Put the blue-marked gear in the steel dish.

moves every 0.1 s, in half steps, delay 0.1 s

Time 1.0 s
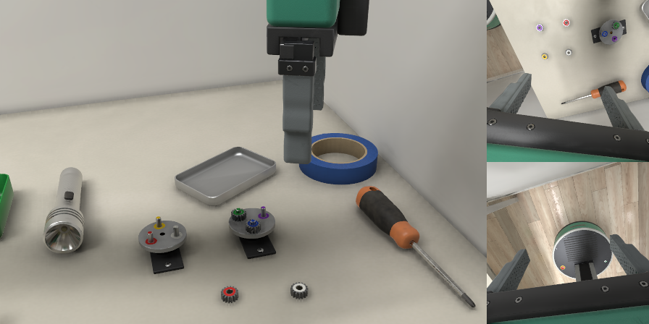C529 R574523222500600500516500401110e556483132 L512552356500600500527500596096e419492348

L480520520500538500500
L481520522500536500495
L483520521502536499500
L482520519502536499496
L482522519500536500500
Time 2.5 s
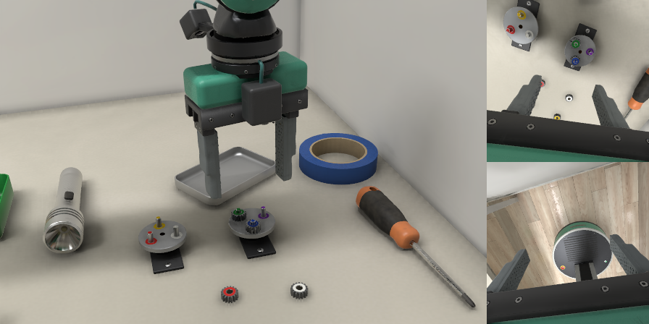C529 R574523222500600500516500401110e556483132 L500576372500600499591500542070e414491346

L496506501
hold
hold
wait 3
L497496495
L497494495
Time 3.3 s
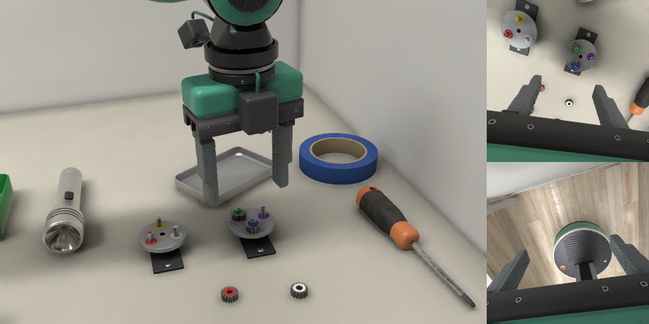C529 R574523222500600500516500401110e556483132 L499577373500600500591500542070e415491347

hold
hold
hold
L501508504500502500491
L504518507502502499470
L505536513
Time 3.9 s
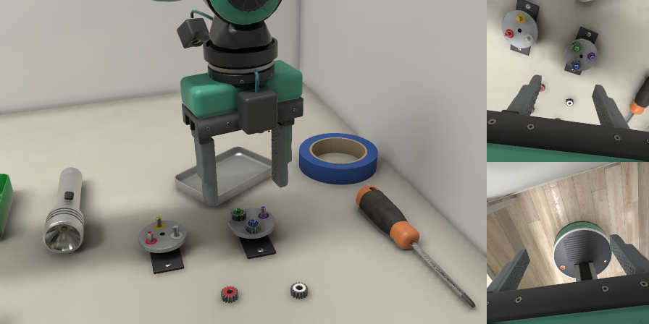C529 R574523222500600500516500401110e556483132 L499578373500600500591500541062e415491347

L506550517
L505550511501500502500
L502540501
L498526499
L497516497
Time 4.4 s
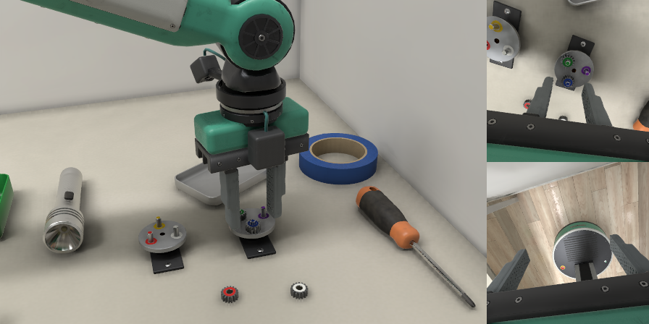C529 R574523222500600500516500401110e556483132 L501590376499600500591500541040e419498349

L498506499
hold
hold
hold
L499496498499500498460
hold
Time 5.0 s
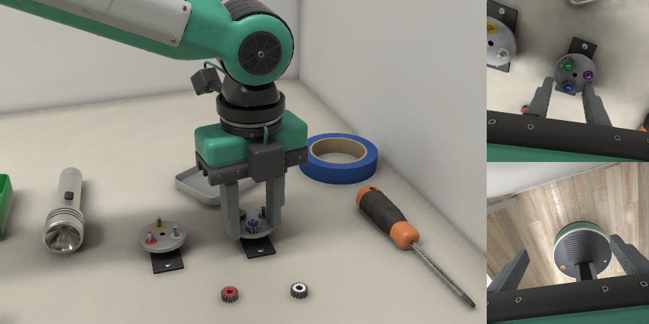C529 R574523222500600500516500401110e556483132 L501592376499600500591500541040e419499349

hold
hold
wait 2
L498490499
L498480499
L497466497
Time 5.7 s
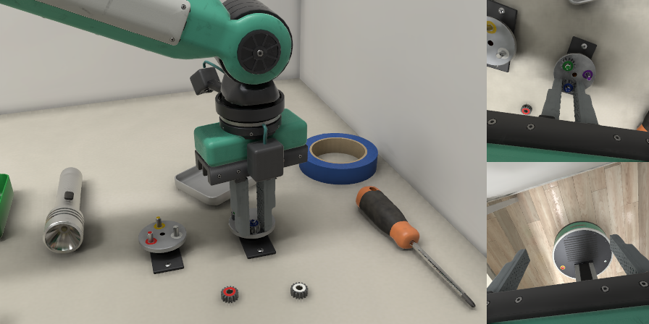C529 R574523222500600500516500401110e556483132 L501591376500600500591500541016e419498349

L497456503
L491450527
L484448558
L480464584
L478484597
